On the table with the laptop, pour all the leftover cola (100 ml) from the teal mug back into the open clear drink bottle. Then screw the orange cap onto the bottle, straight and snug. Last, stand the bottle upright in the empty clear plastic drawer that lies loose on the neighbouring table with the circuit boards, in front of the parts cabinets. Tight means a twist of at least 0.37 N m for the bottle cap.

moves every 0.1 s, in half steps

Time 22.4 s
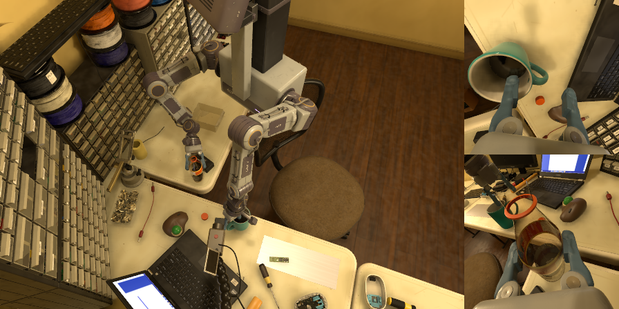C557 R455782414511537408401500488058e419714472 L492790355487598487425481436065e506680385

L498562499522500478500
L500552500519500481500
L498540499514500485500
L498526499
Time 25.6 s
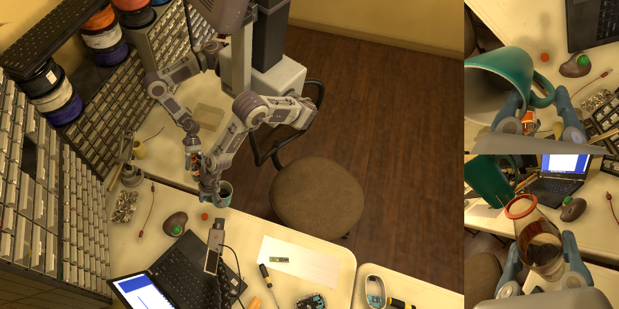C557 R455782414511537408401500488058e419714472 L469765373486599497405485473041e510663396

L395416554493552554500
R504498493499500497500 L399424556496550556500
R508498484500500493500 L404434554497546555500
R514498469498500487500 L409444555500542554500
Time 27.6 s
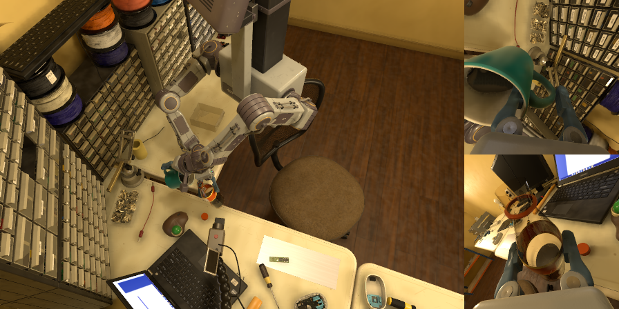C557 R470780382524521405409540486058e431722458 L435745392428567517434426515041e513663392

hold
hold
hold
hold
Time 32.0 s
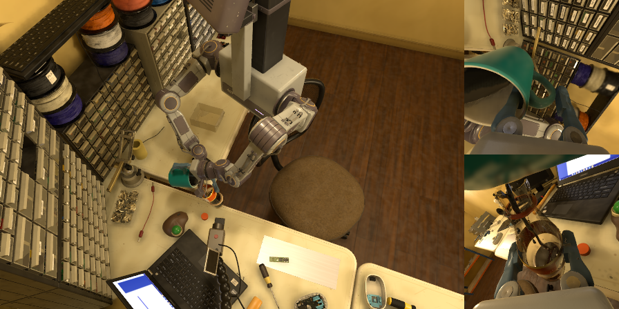C557 R470780381524521405409540486058e431722458 L444741390408534521467406507041e522670376

L503496499501500503500
L503496499501500503500
L501496498502500504500
hold
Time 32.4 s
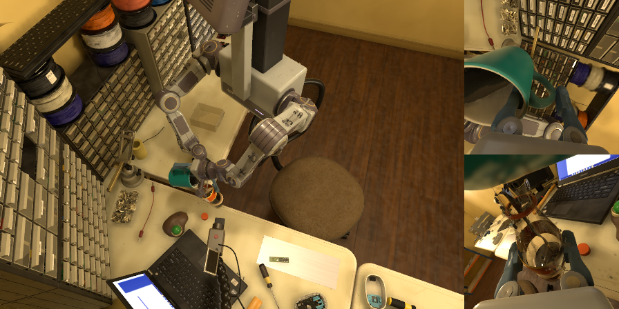C557 R470780381524521405409540486058e431722458 L445741390408533522468405507041e522671376

L501498498500500504500
L503498499500500504500
L503498499
L503496499501500503500
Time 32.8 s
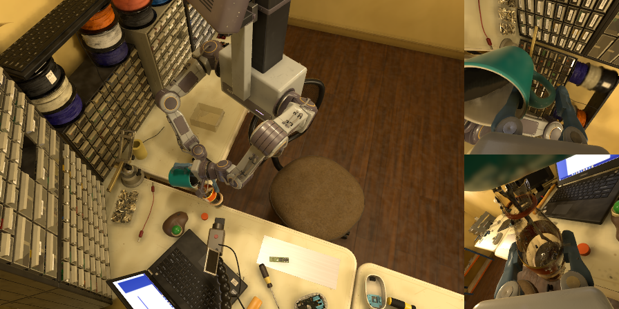C557 R470780381524521405409540486058e431722458 L445741390407531522470405507041e522672375

L503496499501500503500
L503496499502500504500
L503496499501500505500
hold
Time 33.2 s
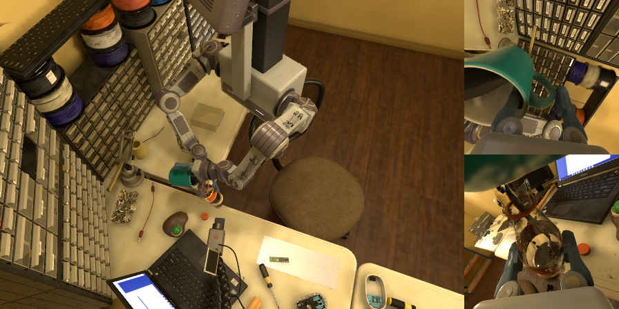C557 R470780381524521405409540486058e431722458 L445740390407529522472404506041e523672374

L501496498
L501496498501500503500
L501496498501500503500
L503498499501500503500
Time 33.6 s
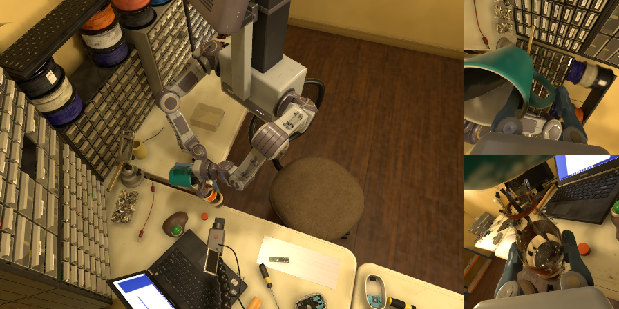C557 R470780381524521405409540486058e431722458 L446740389406527522473404506041e523673373

L503498499501500503500
L503498499501500505500
L503496499
hold
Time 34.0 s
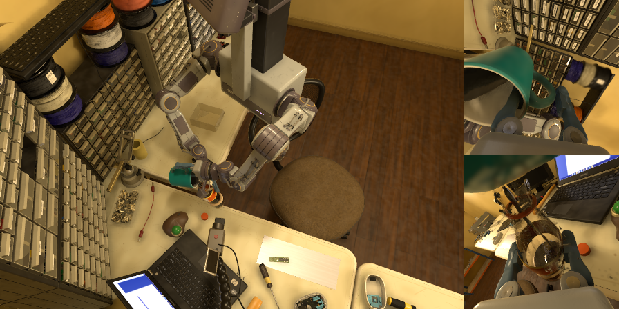C557 R470780381524521405409540486058e431722458 L446740389406525522475403505041e523674372

L501496498501500503500
L501496498501500503500
hold
L501498498501500503500
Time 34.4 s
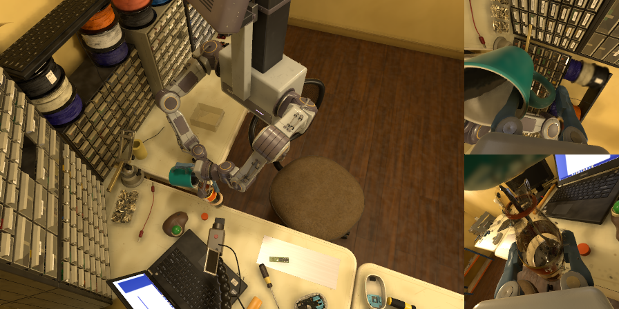C557 R470780381524521405409540486058e431722458 L446739389405524522476403505041e524674372

hold
hold
L500498500
hold
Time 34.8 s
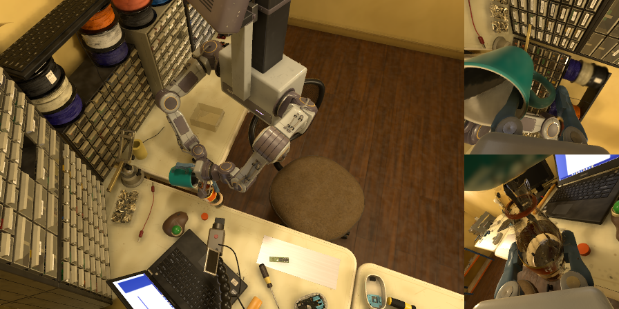C557 R470780381524521405409539486058e431722458 L446739389405523522477403505041e524675372

hold
hold
hold
hold
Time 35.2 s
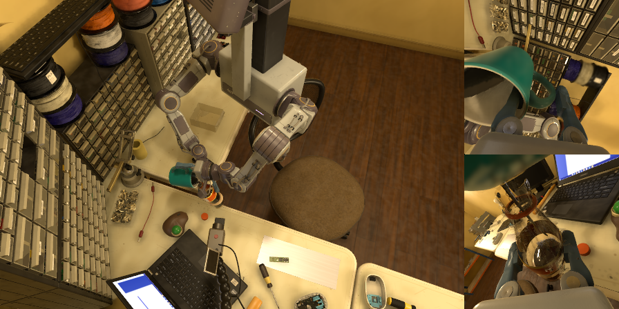C557 R470780381524521405409540486058e431722458 L446739389405523522477403505041e524675372

L500498500501500503500
L503496499
hold
L503496499501500503500
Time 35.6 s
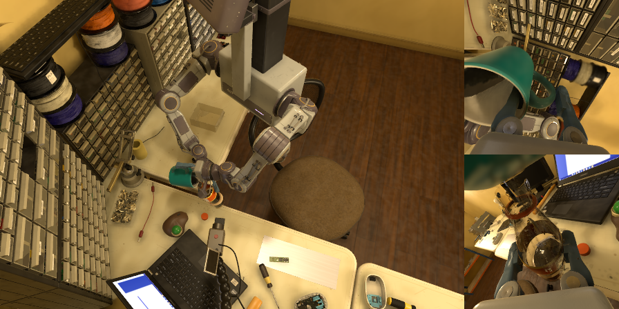C557 R470780381524521405409540486058e431722458 L447739389405522522478403505041e524675371

L503498499500500504500
L503498499501500505500
L503496499501500505500
L504496498501500505500
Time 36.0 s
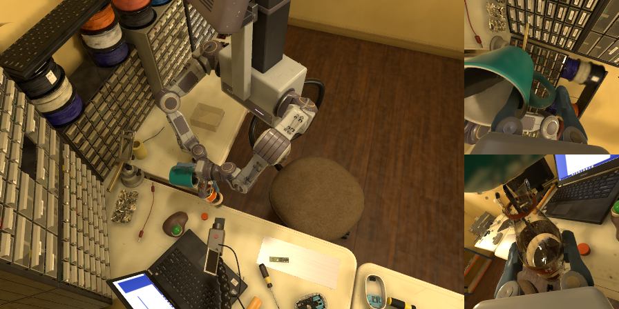C557 R470780381524521405409540486058e431722458 L447739389405520522480402504041e524676371

hold
L504496498501500505500
hold
L503496499501500505500
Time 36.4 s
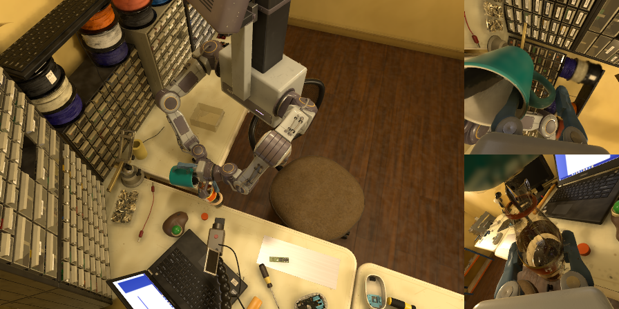C557 R470780381524521405409539486058e431722458 L448738389404518522483402503041e525678370

hold
L503496499501500505500
hold
L503496499501500505500
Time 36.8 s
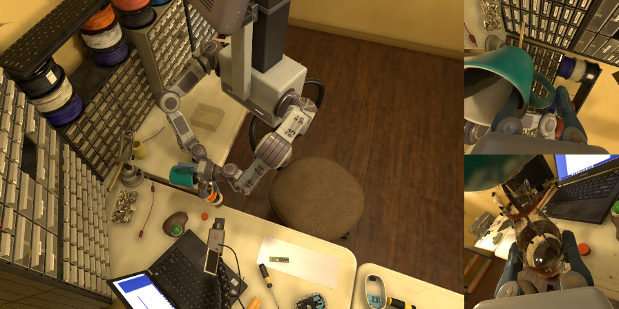C557 R470780381524521405409539486058e431722458 L448738389404515522485401503041e525679369

L503496499
L504496498501500505500
L504496498501500505500
L504496498501500505500
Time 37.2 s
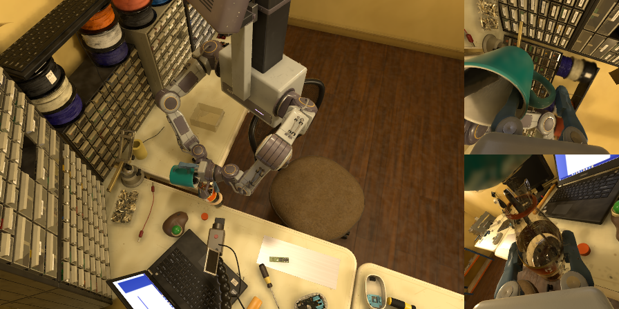C557 R470780381524521405409539486058e431722458 L449737389403513522487401502041e526680368

L503496499501500505500
L503496499501500505500
L503496499501500505500
L504498498501500505500
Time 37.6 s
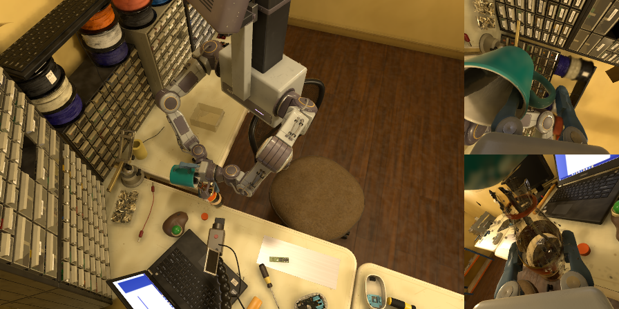C557 R470780381524521405409539486058e431722458 L449737389403510522490401502041e526681367

L504498498501500505500
L504496498501500505500
L504496498501500505500
L505496499501500505500
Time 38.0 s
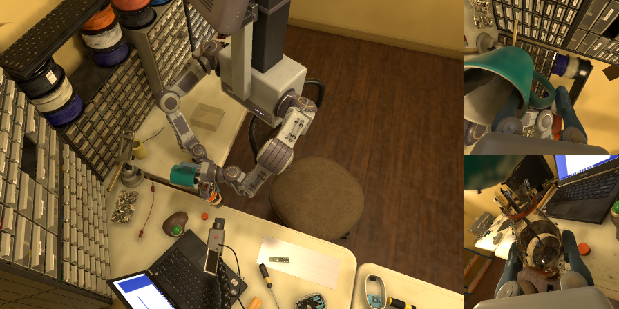C557 R470780381524521405409539486058e431722458 L450737388403507523493400501041e527683366

L504496500500500507500
L504496500e513516489
L503496499500500507500e514518488
L504496498503500507500e521520485
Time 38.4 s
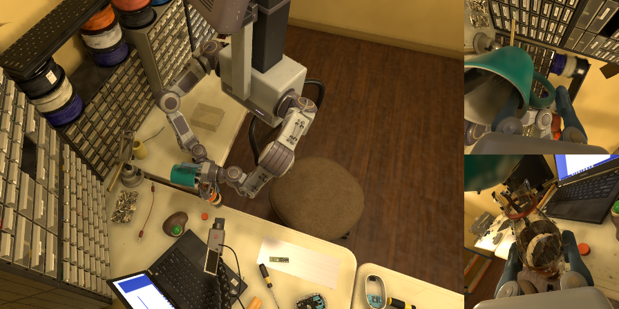C557 R470780381524521405409539486058e431722458 L451736388403504522496400501041e528685365

R500500500498500499500 L505496499502500508500
L507496497502500508500
L507496497502500508500
L505496499502500508500e513518489
